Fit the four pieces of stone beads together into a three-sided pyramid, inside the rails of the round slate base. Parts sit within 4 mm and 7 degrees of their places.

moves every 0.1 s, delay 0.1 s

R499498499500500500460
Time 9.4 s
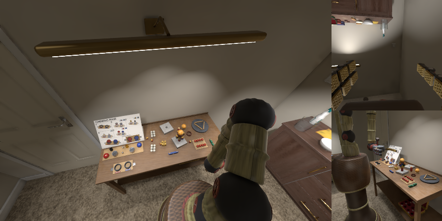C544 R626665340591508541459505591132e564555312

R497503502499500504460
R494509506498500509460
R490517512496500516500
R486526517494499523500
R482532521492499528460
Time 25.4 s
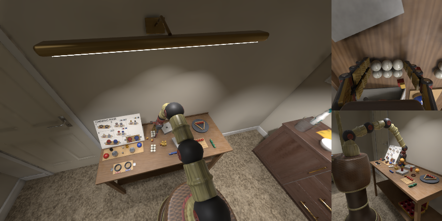C544 R467750423467594495516500401077e511603362

hold
hold
hold
hold
R501497498
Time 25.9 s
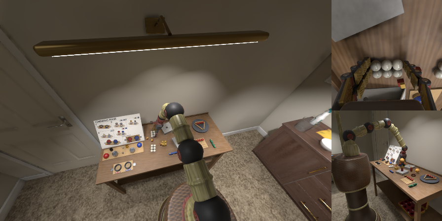C544 R467750423467594494516500401076e511603362

hold
hold
hold
R501487499501499501500
R502474499502498501500
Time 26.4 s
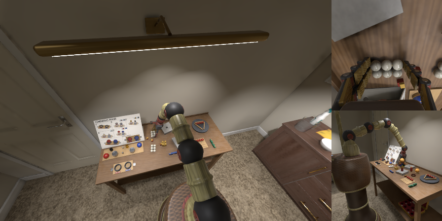C544 R467748422466594495517501401076e511601361

R503459500504496500500
R507451500507494499500
R521452507511490499500
R537460513515487498500
R550470517516485498500
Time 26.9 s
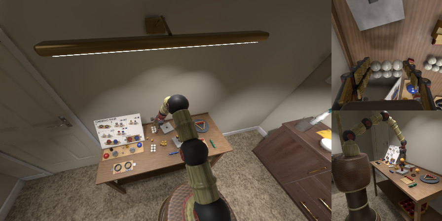C544 R478725427468594509533520408076e517581355

R554477519517485497500
R555482520517485496500
R555485519517485494500
R556486518517485493500
R558488517517485493500
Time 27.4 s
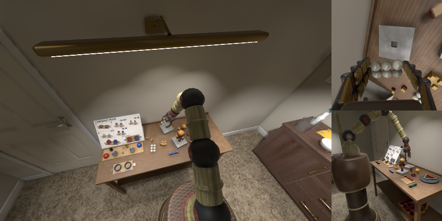C544 R504718437471592527556540427076e532572351

R559490516516485492500
R559492515515485491500
R559494513513485490500
R560496511513485490500
R561498509512485489500
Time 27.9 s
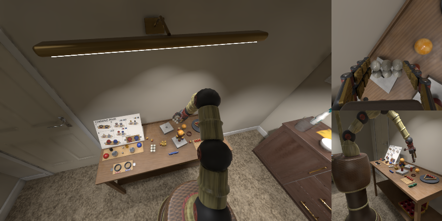C544 R535715445474587543579544458076e549573349

R561499508511485488500
R561501506509485488500
R560504504508486488500
R560506503507486487500
R560508502507486486500
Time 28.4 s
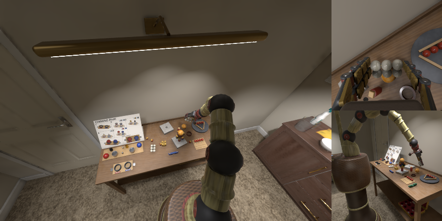C544 R567718449479584550594531488076e564579347

R559512502507486486500
R556516503506486486500
R548522505506486486500
R538526506505487487500
R523527505504490490500
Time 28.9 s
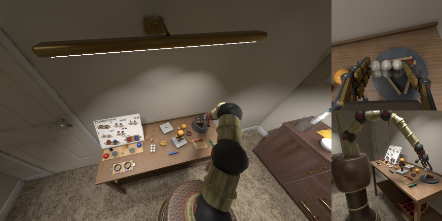C544 R594729452485583554598507516076e577594347

R510522505503494493500
R502512502
hold
R498497498501500500500
hold
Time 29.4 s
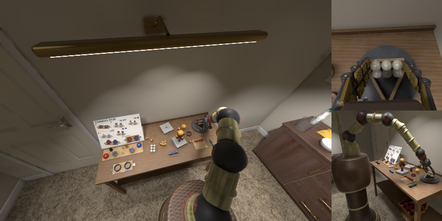C544 R597735454487582556598500522076e579601348

hold
hold
hold
R498497498
R497497498
hold
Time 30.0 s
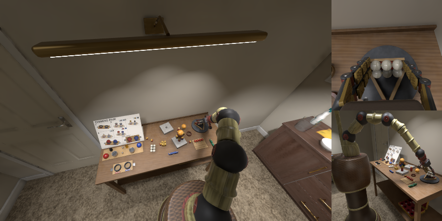C544 R597735454487582556598501522076e578601347

hold
hold
R499503499
R499508499
R499511499
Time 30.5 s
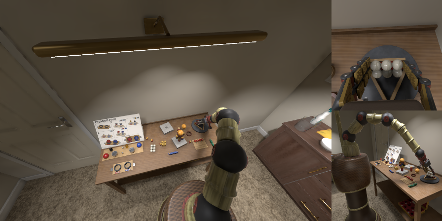C544 R596738454487582556598501522076e578603348

R500508500
R500505499
R499503498
hold
hold
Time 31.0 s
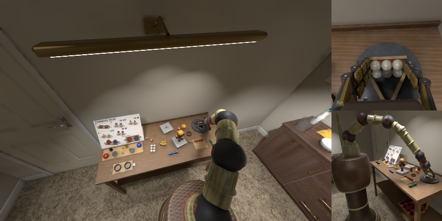C544 R596741454487582556598501522076e579606349

hold
R499499499500500500510
hold
hold
hold
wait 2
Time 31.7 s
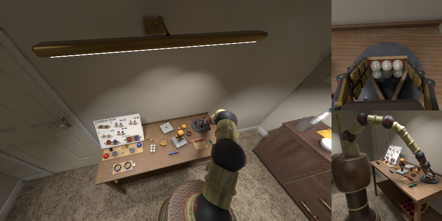C544 R596742454487582556598501522086e579607349

hold
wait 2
R500489493
R501478487500500501480
R499464483500500502500
R492459481498500503500
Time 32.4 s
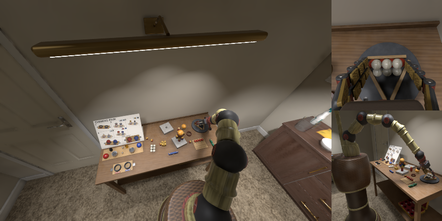C544 R597736451486582556598501522086e579599345

R472463487497500503500
R451472494497500504500
R438481499496500504500
R436484500497500505500
R437486501497500505500
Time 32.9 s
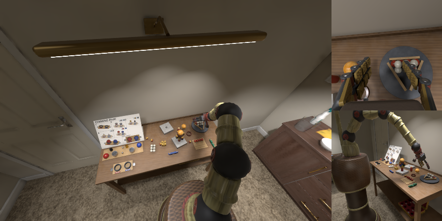C544 R577721448482583552597508521068e567584344

R438486501497500505500
R438487501497500504500
R438490499497500504500
R437490497497500504500
R437491493497500503500
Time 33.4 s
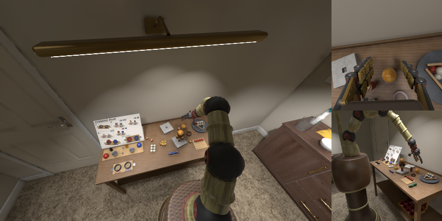C544 R541715448476585547597517519066e551577345

R438493487497500503500
R440495481497501502500
R442497474496501501500
R444497470496501500500
R449500464496501499500
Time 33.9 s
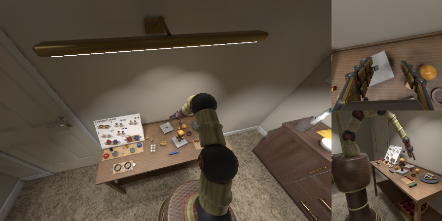C544 R513713439475587543597520516066e534571341

R453502459496501498500
R458505453496501498500
R462505450496502497500
R466507447496502496500
R469509446496502496500
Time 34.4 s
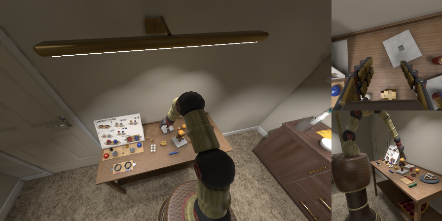C544 R489716414482591537598515511066e519563334

R471512445495502496500
R472514446495502496500
R472518447496502495500e462502497
R474522449496502495500
R477527455496502495500
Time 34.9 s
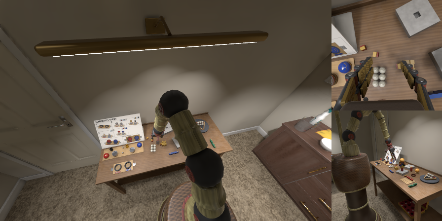C544 R473725386492595531600506506066e501562329

R482532464495502495500
R489531479496502497500
R496525491498501498500
R501513497
R502503498
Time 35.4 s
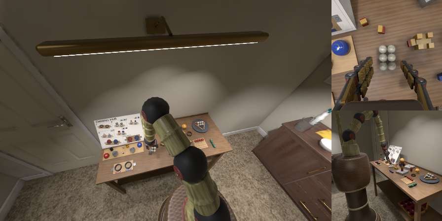C544 R469739376500596526600500503066e489571332

R501498499500500501500
hold
R502499499
R502501498
R503505498
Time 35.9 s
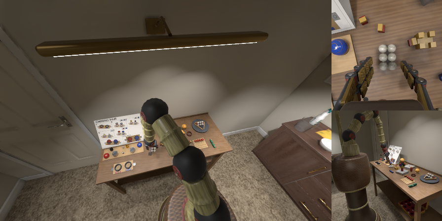C544 R468739376499596526600500503066e489571332

R503511497500501500500
R503516498
R502518501
R502516502
R502512502500500500474
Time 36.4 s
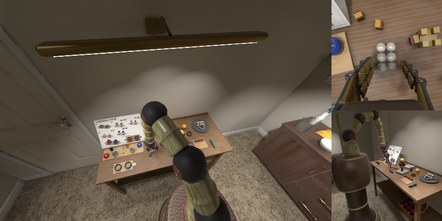C544 R469746376500597526600500502066e488579335

R502507501
R501504501
hold
hold
hold
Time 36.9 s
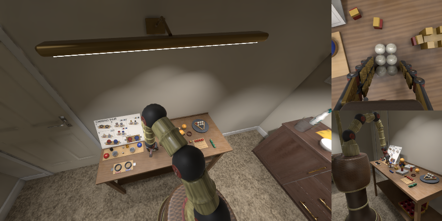C544 R469750377500597526600500502055e487582336

hold
hold
hold
hold
R502499499
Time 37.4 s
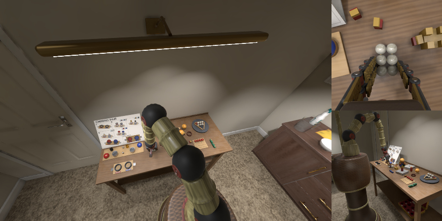C544 R468750377500597526600500502050e487582336

R504499499
hold
R504500498
hold
R502500498
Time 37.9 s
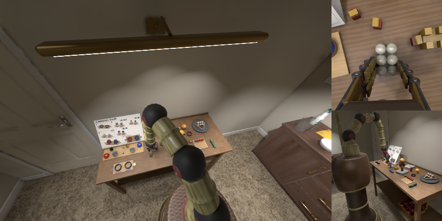C544 R469750377500597526600500502050e488582336

hold
R502493498500501501500
R502482498500502501500
R502466500501505502500
R503454501502510503500
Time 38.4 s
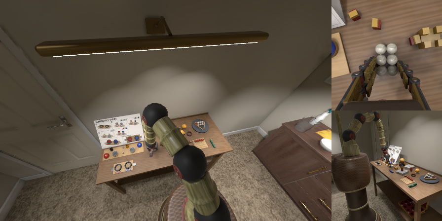C544 R469745377499597526600501500050e489575334

R509454512503516505500
R519461528503521508500
R527472541503524509500
R530479548504525510500
R530485548504525510500
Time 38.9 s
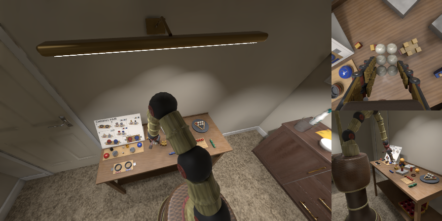C544 R477726391497595531593514466050e502563335

R529485549504524510500
R530487549504523510500
R531489549504523510500
R533489548504523511500
R534490547504524511500
